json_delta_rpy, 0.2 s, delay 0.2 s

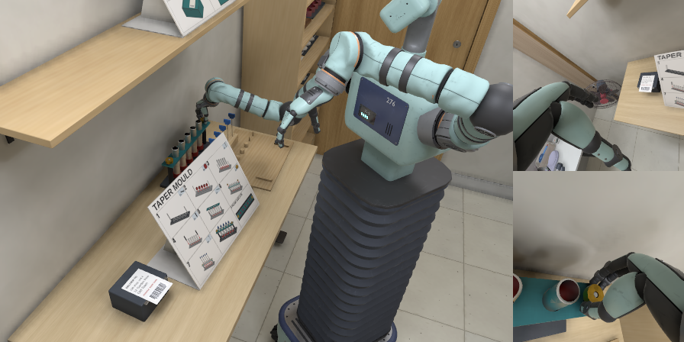R 310 -672 128, 0 0 -100, 2 -100 0, 25, tips 13 21 104, 20 57 105, 6 59 104. L 441 113 551, 0 0 -100, -100 0 0, 81, tips 13 10 103, 18 -89 104, 3 -90 105. Base. Camera 948 743 1067, -43 -67 -61, -86 51 5

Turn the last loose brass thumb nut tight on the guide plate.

{"right": {"position": {"x": -0.1, "y": 0.6, "z": -0.4}, "rotation": {"roll": 0.0, "pitch": 0.0, "yaw": 25.0}, "grip": 0.36, "middle": {"middle_x": -0.5, "middle_y": -1.1, "middle_z": 0.0}}, "left": {"position": {"x": -0.1, "y": -0.4, "z": -0.1}}}
